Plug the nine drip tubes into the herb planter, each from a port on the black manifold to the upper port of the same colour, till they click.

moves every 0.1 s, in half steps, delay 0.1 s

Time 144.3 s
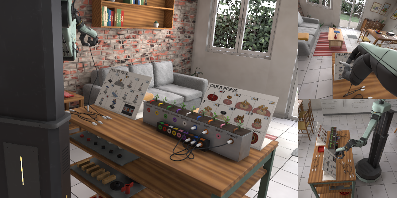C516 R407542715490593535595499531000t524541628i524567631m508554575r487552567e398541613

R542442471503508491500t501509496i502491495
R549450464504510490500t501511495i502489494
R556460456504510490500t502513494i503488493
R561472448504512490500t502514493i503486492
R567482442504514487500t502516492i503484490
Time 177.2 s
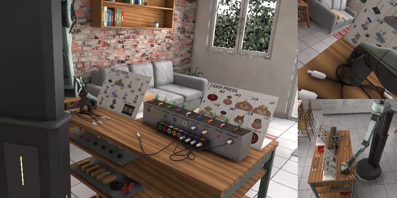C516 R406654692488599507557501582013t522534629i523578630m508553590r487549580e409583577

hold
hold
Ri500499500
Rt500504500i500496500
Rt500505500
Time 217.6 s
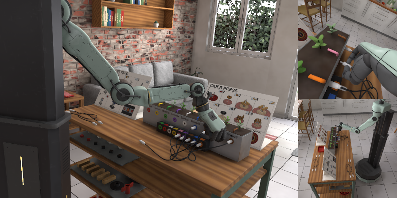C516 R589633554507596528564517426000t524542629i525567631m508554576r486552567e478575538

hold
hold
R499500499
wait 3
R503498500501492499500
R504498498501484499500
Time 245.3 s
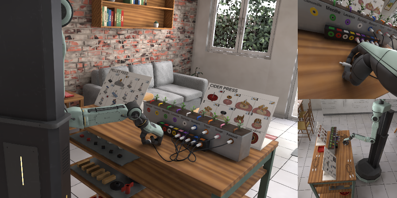C516 R515655579493597525596500528000t523541627i527566629m508552585r487549575e411598522

Rm500500496r500500497
Ri501484491m500500496r500501497
Rt503518491m500500496r500501497
hold
R497498506m500501497r500501497
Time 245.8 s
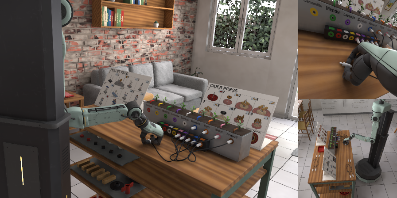C516 R515655579493597525596500528000t522541628i525566630m508552579r487550571e411598522

R493488519500502500500
R488482538t503517492i502485492m500501498r500501498
R481484557500504500500t503514494i502488494m500501498r500501498
R479490568500504500500t503516492i502486492
R478496575500504500500t503517490i501484490
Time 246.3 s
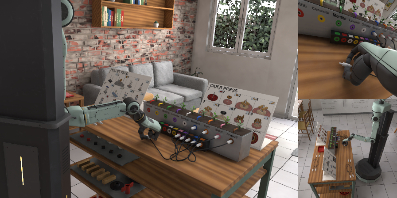C516 R511651591493597525597500525000t522541628i526566630m508554575r487552567e412598521

R478502573501506501500t504518490
R477506567
R481510554501504499500
R488516538
R493514521
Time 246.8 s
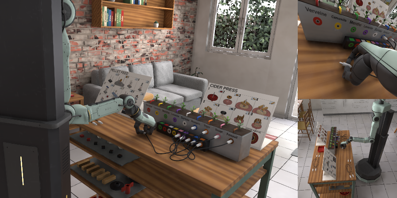C516 R505654608495597525598500521000t522541628i525566630m508554575r487552567e416598524

R499506507501500501500t503517491i503485491
R500500500t503513494i502489494
Rt502508496i501493496m500501499r500501499
Rr500501500
Rt501507497i500494497m499500500
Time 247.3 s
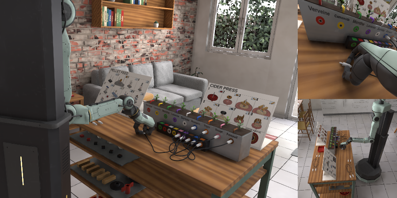C516 R505654609494597526598500521001t523541628i525567630m508555574r487552566e417598525

Rt500503499i501497499m500499501r500499500
Rt500500501i501500500r500499500
Rt500499500
Ri501500500
Rt500499499i500501499
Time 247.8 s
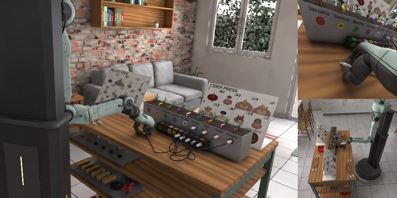C516 R505654609494597526598500521003t522539629i526568631m508554575r487552567e417598525

Rt501498499i500503499
Rt501493502i499508500m500499503r500499503
Rt500492501i498511500m500498508r500497507
Rt499495500i498507500m500499510r500497508
Rt499497500m500499508r500498507
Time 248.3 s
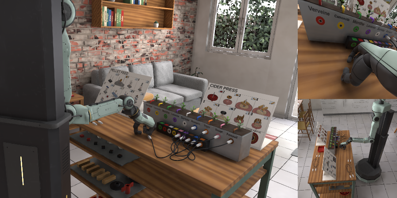C516 R505654609494597526598500521014t523532629i524579630m508552583r487549573e417598525

Rt499499500m500500506r500500506
Ri500499500
hold
R500498500m499501501r500500501
R500484500t500500501
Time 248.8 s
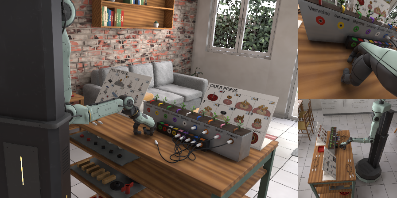C516 R505654609494597526598500521015t522531628i524578630m508552589r487549579e417598525

R499466501t500502500
R496448504t500503500
R493434507
R493440507
R493454507
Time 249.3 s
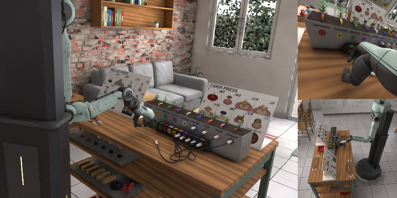C516 R504640610495596526598500521012t522534629i524578630m507553589r487548579e417598525

R497474506
R500492503
hold
hold
R505502483
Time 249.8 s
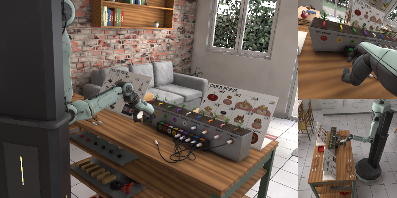C516 R503637611494597526598500521012t522534629i524578630m507553589r487548579e418598526

R513504463500502500500
R520506444500506500500
R525506430500508500500
R529506417499508499500
R533508410499510499500
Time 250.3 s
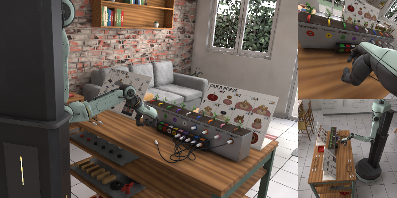C516 R510638594496597526599500516012t522534629i524578630m507553589r487548579e413598522

R535508409497510500500
R532508414497508500500
R531510430497508500500
R527512448
R520510467496504499500
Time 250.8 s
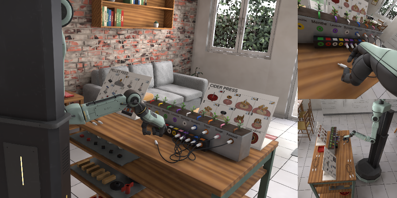C516 R519641573497597525600501509012t522534629i524578630m507553589r487548579e411598522

R514506480
R507502490
hold
R500500500500500500500
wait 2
R502510510
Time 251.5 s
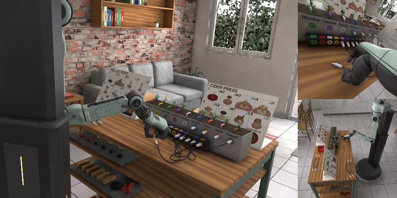C516 R521642570498597524600500508012t522534629i524578630m507553589r487548579e411598522

R503520523500498500500
R505528530500496500500
R505534532499494499500
R505536524
R503534511
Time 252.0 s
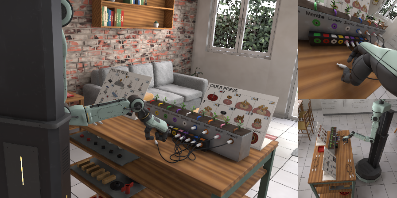C516 R522649577497597523599500511012t522534629i524578630m507553589r487548579e415598523

R500530503
R499522499
R499510499
R500504500
hold
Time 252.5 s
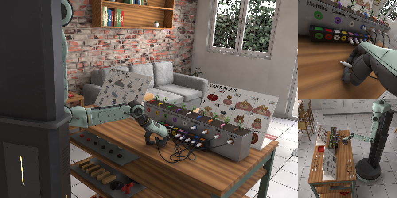C516 R522654578497597523599500511012t522534628i524578630m507553589r487548579e415598523

hold
Rt500502501i500497501
Rt500504501i500496501
Ri500495500
Rt500503500i501495500
Ri501495500
Rt500502500i501495500
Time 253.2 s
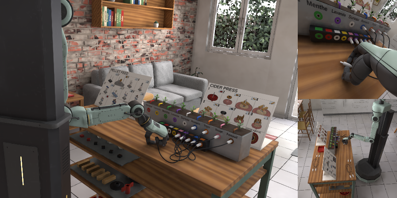C516 R522654578497597523599500511004t523539628i524571631m507553589r487548579e415598523

Rt499502500i500495500
Rt499503500i500495500
Rt500505498i501495497m500500499r500500499
Rt501512494i502489492m501500496r500500496
Rt502517491i503484489
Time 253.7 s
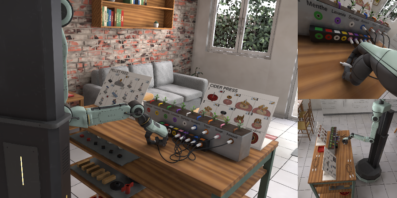C516 R522655578497597523599500511000t522541627i525567630m508553588r487548578e415598523

Rm500500496r500500496
Rt502517492i503483491m500500496r500500497
Rm500500496r500500497
Rm500500496r500501497
Rt503518491m500500496r500501497
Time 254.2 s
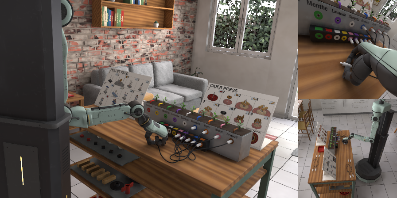C516 R522655578497597523599500511000t522541627i526566630m508553581r487549572e415598523

hold
R500494500m500500497r500501497
R500478500
R502460504500508500500t503516492i502485491m500501498r500501498
R505448513500522500500t503512495i501489494m500501498r500501498
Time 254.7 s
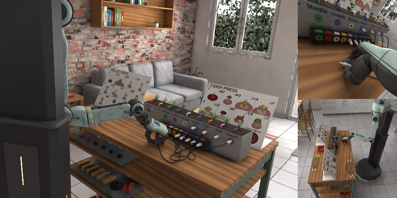C516 R522650578498597523600500509000t522541628i526566630m508553576r487550568e415598523

R510446524500534500500t502508496i500492496m500501498r500501498
R516450532499542501500t503511495i502490495r500501499
R523454539499546501500t502513494i502489494
R528458543497548500500t503515493i503487492m500500501
R531464543497548500500t503517492i503485491
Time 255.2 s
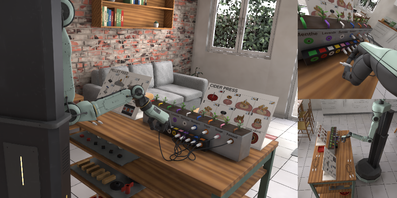C516 R527637587507597522595500469000t522541628i525567630m508554575r487552567e424597530

R532466545499550501500t503518491i503483490
R532466545499550501500
R532466545497548503500
R529476542497542503500t503518490r500500501
R526490536499536501500
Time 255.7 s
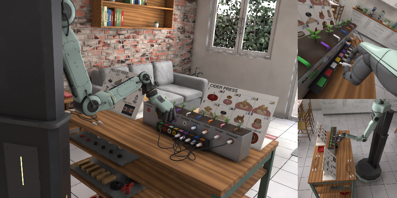C516 R536628599515598515571500430000t522541628i527566630m508554576r487552567e442591550

R519506526500524500500
R512520514
R506524506
R506516506500500500500t503517491i501485490
R504508504t503515493i501487492r500500499
